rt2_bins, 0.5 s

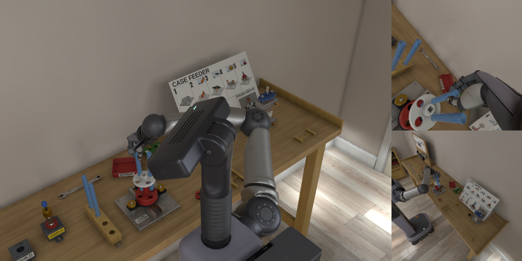R 529 -78 217, 4 1 -100, 100 0 4, 9, tips 12 29 104, 20 51 106, 5 50 105, -8 36 48. Base. Camera -403 395 1079, 63 -49 -60, -63 -78 -3

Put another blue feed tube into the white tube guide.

0 128 128 121 128 128 128 255 128 128 128 128 128 128 128 128 128 128 128 128 128 128 128
